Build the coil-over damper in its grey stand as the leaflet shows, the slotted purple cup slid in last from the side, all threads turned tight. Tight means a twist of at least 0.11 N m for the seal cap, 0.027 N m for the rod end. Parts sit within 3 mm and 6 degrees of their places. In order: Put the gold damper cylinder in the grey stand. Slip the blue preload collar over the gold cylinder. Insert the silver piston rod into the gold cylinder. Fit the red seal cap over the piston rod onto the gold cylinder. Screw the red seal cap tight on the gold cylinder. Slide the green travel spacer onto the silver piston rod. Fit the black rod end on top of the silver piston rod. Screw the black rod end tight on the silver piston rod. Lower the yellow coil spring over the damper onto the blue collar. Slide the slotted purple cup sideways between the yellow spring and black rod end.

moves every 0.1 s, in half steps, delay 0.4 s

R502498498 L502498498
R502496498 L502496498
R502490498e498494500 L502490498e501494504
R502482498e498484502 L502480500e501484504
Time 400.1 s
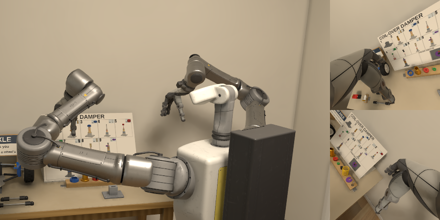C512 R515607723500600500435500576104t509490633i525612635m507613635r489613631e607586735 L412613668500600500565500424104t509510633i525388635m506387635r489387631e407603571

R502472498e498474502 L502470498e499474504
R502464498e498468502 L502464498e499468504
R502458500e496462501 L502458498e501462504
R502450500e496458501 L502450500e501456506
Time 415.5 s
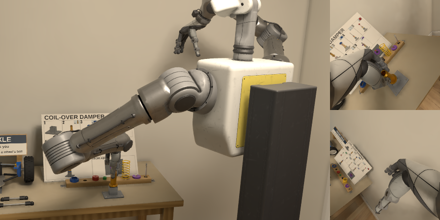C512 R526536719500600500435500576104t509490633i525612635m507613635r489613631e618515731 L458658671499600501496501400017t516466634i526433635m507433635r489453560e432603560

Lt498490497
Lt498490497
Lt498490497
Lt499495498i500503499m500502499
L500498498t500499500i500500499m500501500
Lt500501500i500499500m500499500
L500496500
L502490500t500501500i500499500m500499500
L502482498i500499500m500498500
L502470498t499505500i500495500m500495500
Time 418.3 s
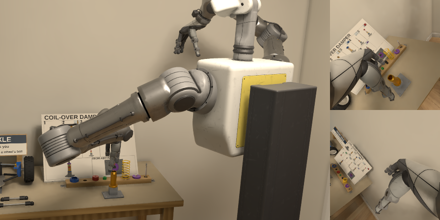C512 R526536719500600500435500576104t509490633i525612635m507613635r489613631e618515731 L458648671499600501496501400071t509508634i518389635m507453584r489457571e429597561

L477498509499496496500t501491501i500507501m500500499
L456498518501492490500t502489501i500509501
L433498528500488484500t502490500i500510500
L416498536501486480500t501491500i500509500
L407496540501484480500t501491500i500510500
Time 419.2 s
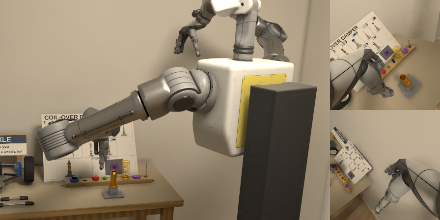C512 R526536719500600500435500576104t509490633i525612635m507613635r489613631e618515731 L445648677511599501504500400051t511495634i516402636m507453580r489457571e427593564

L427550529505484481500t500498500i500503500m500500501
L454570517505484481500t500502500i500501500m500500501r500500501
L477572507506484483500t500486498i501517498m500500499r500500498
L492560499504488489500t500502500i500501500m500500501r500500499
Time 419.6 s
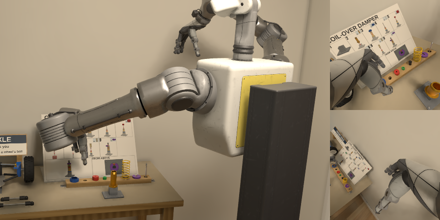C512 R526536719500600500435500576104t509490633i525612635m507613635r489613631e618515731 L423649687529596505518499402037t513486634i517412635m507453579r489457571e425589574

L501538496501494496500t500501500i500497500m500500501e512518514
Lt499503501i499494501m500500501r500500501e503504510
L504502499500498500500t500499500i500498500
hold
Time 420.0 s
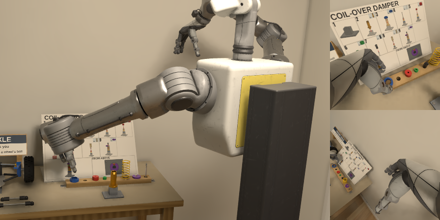C512 R525536719500600500435500576104t509490633i525612635m507613635r489613631e618515731 L414663691541590512529500404027t514480634i517422635m507453579r489457571e430596580

L502498498
hold
hold
hold
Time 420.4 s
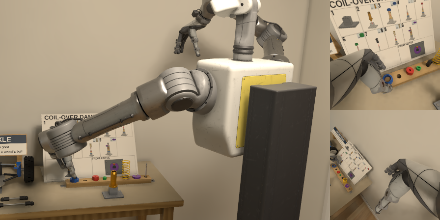C512 R526536719500600500435500576104t509490633i525612635m507613635r489613631e618515731 L414666691542590514531500405034t513484634i516415635m507453581r489457571e430597580

L502512500t501497500i500503500
L502526500502500502500t500496500i500504500m500500499
L502530498t501486498i501514498m500500497r500500497
L500524498t500499500i500501500m500500499r499500500
L502514498500500500500m500500501r500500501
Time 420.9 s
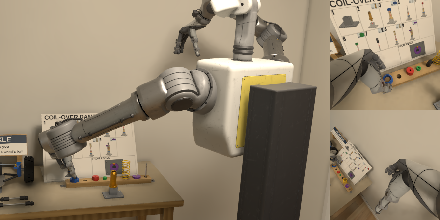C512 R526536719500600500435500576104t509490633i525612635m507613635r489613631e618515731 L414667691542590514531500405033t513483634i517415635m507453581r489457571e430597581

Lt499506501
hold
hold
L500500498t501495500i500503500
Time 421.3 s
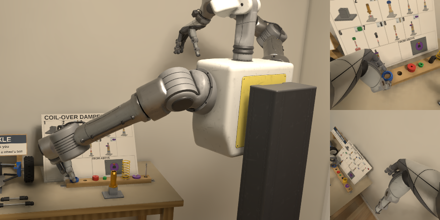C512 R526536719500600500435500576104t509490633i525612635m507613635r489613631e618515731 L414673691542590514531501405026t514478634i517420635m507453579r489457571e432600582

Lt501493500i500505500
hold
Lt501495500i500505500
Lt501496500i500504500
Lt500500499i499500500
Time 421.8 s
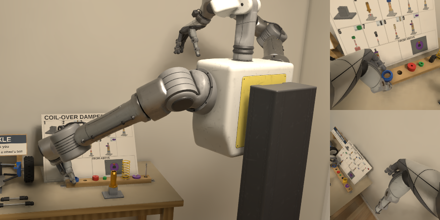C512 R526536719500600500435500576104t509490633i525612635m507613635r489613631e618515731 L414673691542590514531501405024t514477634i517421635m507453580r489457572e433600582

Lt500495499i500505499m500500499r500500499
L502496498t501489498i501511498m500500497r500500497
L502484498t501488497i502512497m500500496
L502466498t500493499i501507499r500500497
L502442498t500495499i500505499m500500497r500500497
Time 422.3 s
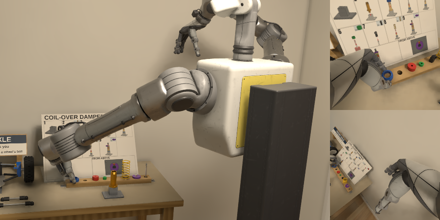C512 R526536719500600500435500576104t509490633i525612635m507613635r489613631e618515731 L414673691542590514531501405020t514474634i516423636m507453580r489457572e433600582

L506426497t500495499m500500497r500500497
L513414492t500494499m500500497r500500497e474458477
L528410486t500492498i501507498m500500497r500499497
L553428474t500490498i501509498m500500497r500499497
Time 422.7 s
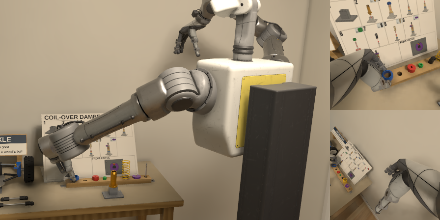C512 R525536719500600500435500576104t509490633i525612635m507613635r489613631e618515731 L414668691542590514531501405018t515473634i517424635m507453576r489457568e430598580

L577456462t500489498i501510498m500500497r500499497
L591480456t500488497i501512497m500500497
L594494454t500487497i502513497m500499498r500499498
L596500454t500487497m500499498
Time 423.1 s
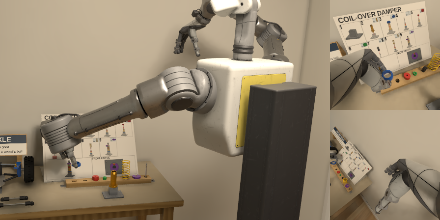C512 R526536719500600500435500576104t509490633i525612635m507613635r489613631e618515731 L418651689541590514531501405018t515473634i516424635m507453572r489456564e426590571

L595500456t500487497m500499499r500498499
L591502458t500487497
L583506462t500487497
L562512471t500487497
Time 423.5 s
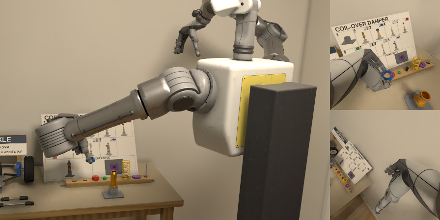C512 R526536719500600500435500576104t509490633i525612635m507613635r489613631e618515731 L436647680541590515531501405018t515473634i516425635m507452569r489455561e427594559

L538518482t500487497
L517514491t499489498i501511498
Lt499494499i501506499
Lt499495499i501505499m500500501r500501501
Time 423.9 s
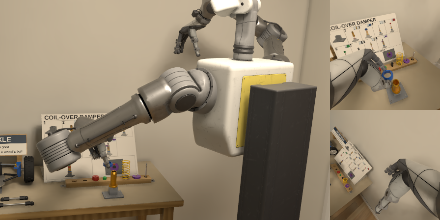C512 R526536719500600500435500576104t509490633i525612635m507613635r489613631e618515731 L452648673541590515531501405018t515473634i517425635m507452568r489453560e431599552

Lt499495499
Lt499495499m500500502r500501502
Lt499494498
Lt499494498
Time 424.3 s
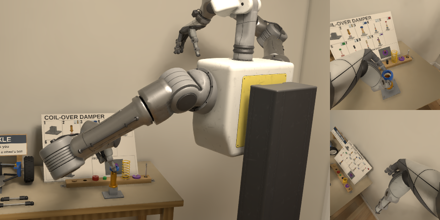C512 R525536719500600500435500576104t509490633i525612635m507613635r489613631e618515731 L457650671542590514531501405019t515473634i517424635m507452568r489453560e433602551

Lt499494499
Lt499494499
Lt499494499
Lt499494499
L500502498502500498500t499494499
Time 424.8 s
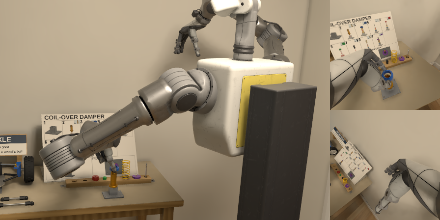C512 R526536719500600500435500576104t509490633i525612635m507613635r489613631e618515731 L457650671542590514531501405019t515473634i517424635m507452570r489454562e433602551

L498508498501500496500t499494499
L498514498t499494499
L500518500t499494499
L502518500t499494499
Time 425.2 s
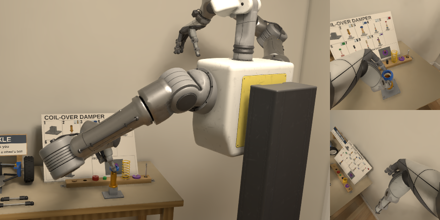C512 R526536719500600500435500576104t509490633i525612635m507613635r489613631e618515731 L457651671542589515531501405019t515473634i517424635m507452570r489454562e433602550

L502520498t499494499
L502528498t499494499
L502536498t499494499
L500538500t499494499
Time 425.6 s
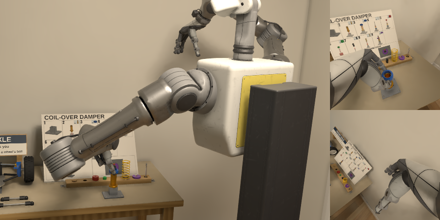C512 R526536719500600500435500576104t509490633i525612635m507613635r489613631e618515731 L457654671544589515531501405019t515473634i517424635m507452570r489454562e434603550

L500536500t499494499
L502528498t499494499
L502520498t499494499
L502512498t499494499
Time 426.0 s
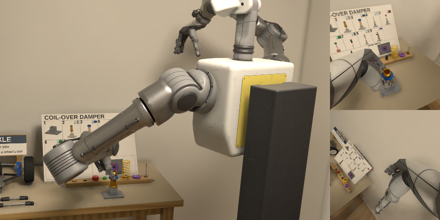C512 R526536719500600500435500576104t509490633i525612635m507613635r489613631e618515731 L457662671544589515531501405019t515474634i517424635m507452570r489454562e436607551

L502506500t499494499
Lt499494499
Lt499493498
Lt499492498i500507499r500500499
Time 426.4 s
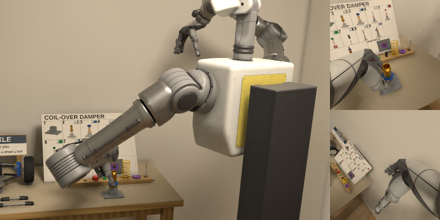C512 R526536719500600500435500576104t509490633i525612635m507613635r489613631e618515731 L457667671544589515531501405019t515474634i517424635m507452570r489454562e438609551

Lt500490498i501508499m500500499
Lt500492499i501507499
L502498498t500497500i501502500
Lt500501500i500499500m500500501r500500501
L502496498
L502494500t500501500i500499500
L500478500t500501500i500499500
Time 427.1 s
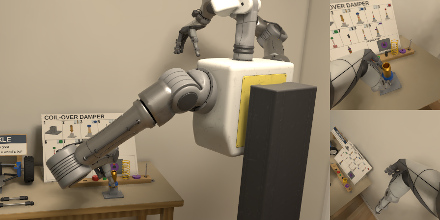C512 R526536719500600500435500576104t509490633i525612635m507613635r489613631e618515731 L457667671544589515531501405019t515473634i517425635m507452569r489454562e438609551

L502458498t500503500i500497500
L502430498t500504500i500497500
L507412505500502500500t499504500i499497500m500501504r500501504
L527420530499506506500m500501506r500501506
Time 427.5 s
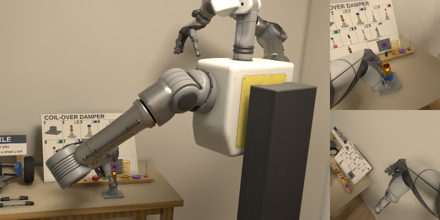C512 R526536719500600500435500576104t509490633i525612635m507613635r489613631e618515731 L457666671544589515531501405022t514475634i517423635m507452570r489454562e438609551

L547442560496510513500t500502500m500500506r500501506
L562468580495514519500i500499500m500500505r500501504
L568484589493518523500i500499500m500500504r500501503e506502626
L572492589494520527500e513498631
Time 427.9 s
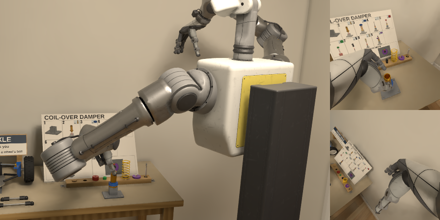C512 R526536719500600500435500576104t509490633i525612635m507613635r489613631e618515731 L459650673542590514529501404027t514479634i516419635m507453574r489455566e433603553

L572492589496520527500e523496630
L571494587498518527500e534496624
L571496585500518526500e542492619
L566514577500518526500e546494607
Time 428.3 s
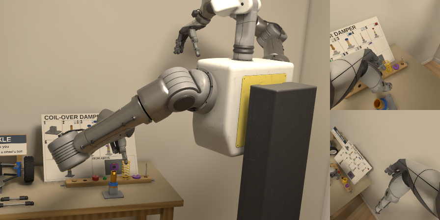C512 R526536719500600500435500576104t509490633i525612635m507613635r489613631e618515731 L472646691528596505517500402029t513480634i516418635m507453579r489456571e434604578

L556532567501518524500
L534542541501514518500
L514540516502508512500
L502524500503504508500
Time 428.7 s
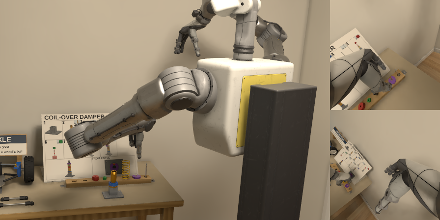C512 R526536719500600500435500576104t509490633i525612635m507613635r489613631e618515731 L485647709510600500503500400029t513480634i516418635m507453580r489456571e442603604

hold
hold
hold
hold
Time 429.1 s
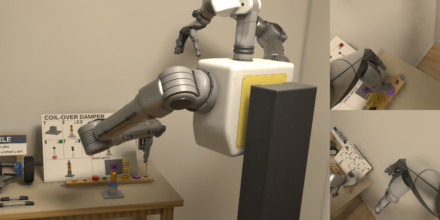C512 R526536719500600500435500576104t509490633i525612635m507613635r489613631e618515731 L490654715500600500496500400029t513480634i516418635m507453580r489456571e448604611

hold
hold
hold
hold
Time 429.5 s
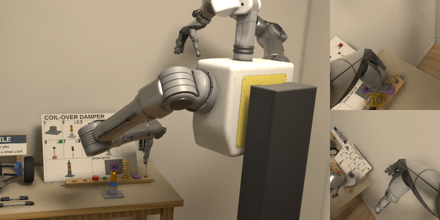C512 R526536719500600500435500576104t509490633i525612635m507613635r489613631e618515731 L490654715499600501496501400029t513480634i516418635m507453580r489456571e448605610

hold
L499500496
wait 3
L498514498t501496500i500503500
L498532498500500498500t501493500i500507500
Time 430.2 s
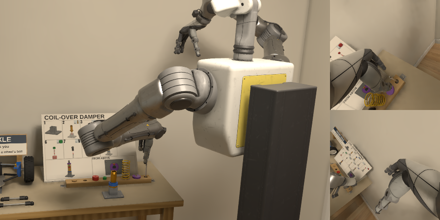C512 R526536719500600500435500576104t509490633i525612635m507613635r489613631e618515731 L490655715499600501496501400029t513480634i516418635m507453580r489456571e448605610

L500544498t502490500i500510500
L500544498t500497500i500503500
L500538498500500500500t501486497i502514497m500500498r500500498
L499528496t500499500i500502500m500500501r500500501
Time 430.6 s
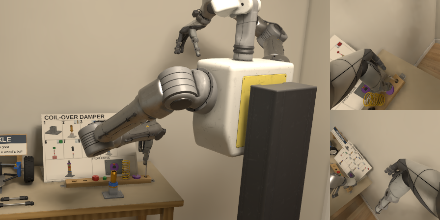C512 R526536719500600500435500576104t509490633i525612635m507613635r489613631e618515731 L489658715500600500496500400024t514477634i516421635m507453580r489456571e449606610

L499514496t500498501i499502501r500500501
Lt500492498i500508498m500501500r500500499
Lt500501500i499500500m499500500r499500500
L500498498t500502500r500500501
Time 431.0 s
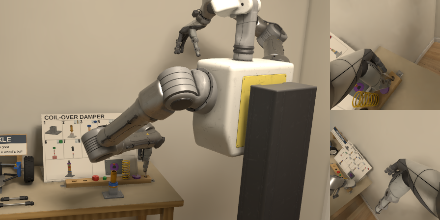C512 R526536719500600500435500576104t509490633i525612635m507613635r489613631e618515731 L489666715500600500496500400007t516466633i518433634m507453579r489456570e452610609

Lt499503501i499497501m500500501r500500501
L500500498t500498501i500503501
L500502498
Lt501496500i501505500
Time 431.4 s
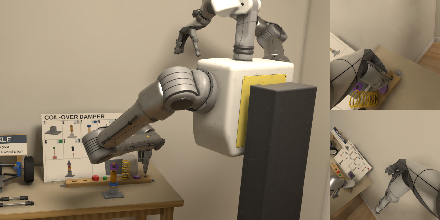C512 R526536719500600500435500576104t509490633i525612635m507613635r489613631e618515731 L489667715500600500496500400008t516467633i517432635m506453580r489457571e452610609

Lt501495500i501507500
Lt501495500i501506500
Lt501496500i501506500
Lt501496500i501505499
